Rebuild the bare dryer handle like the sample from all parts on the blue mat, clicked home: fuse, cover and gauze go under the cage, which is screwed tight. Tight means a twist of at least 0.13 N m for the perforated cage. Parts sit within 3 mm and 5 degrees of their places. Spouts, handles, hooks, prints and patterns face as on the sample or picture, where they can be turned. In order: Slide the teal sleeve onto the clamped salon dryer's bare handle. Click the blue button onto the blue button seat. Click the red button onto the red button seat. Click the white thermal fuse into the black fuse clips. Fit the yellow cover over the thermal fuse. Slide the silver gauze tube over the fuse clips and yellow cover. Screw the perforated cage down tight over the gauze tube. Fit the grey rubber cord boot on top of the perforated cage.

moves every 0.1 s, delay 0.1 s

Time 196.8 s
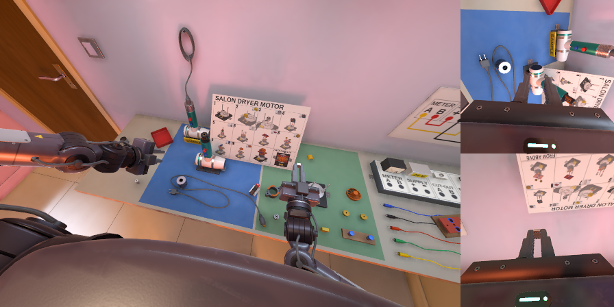C554 R559627330521501598402500521011e600610217 L433634343523579557529438573025e381520271

B503555500
B503559500
B502560500
B503561501
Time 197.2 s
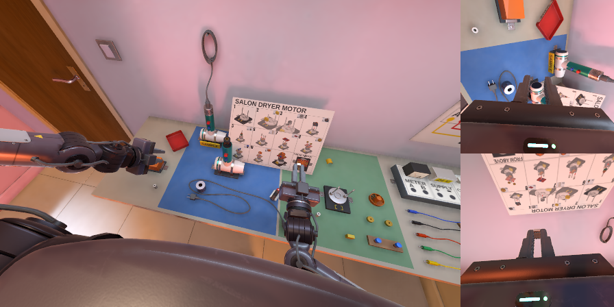C554 R559627330521501598402500521011e600610217 L433634343523579557529438573025e381520271

B503560501
B503559500
B502558500
B502555501
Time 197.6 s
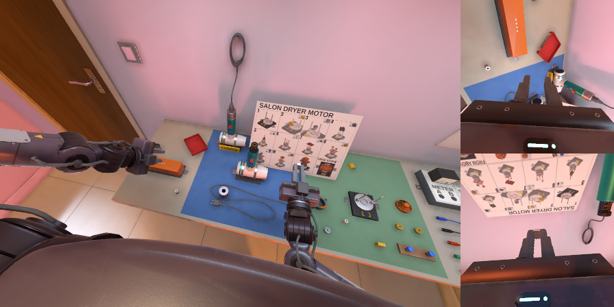C554 R559627329521501598402501521011e601610217 L434634343523579557529438573025e382520270

B502551501
B502547500
B502542500
B502535500
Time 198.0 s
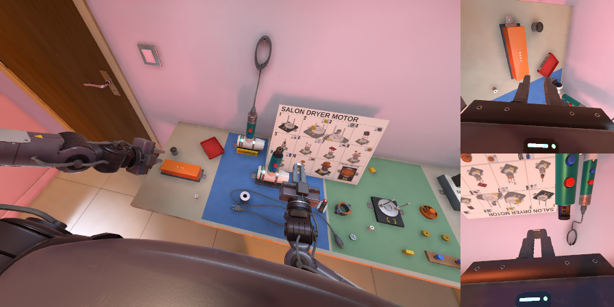C554 R559627329521501598402501521011e601610217 L434634343523579557529438573025e382520270

B502529500
B501523500
B501516500
B500509500
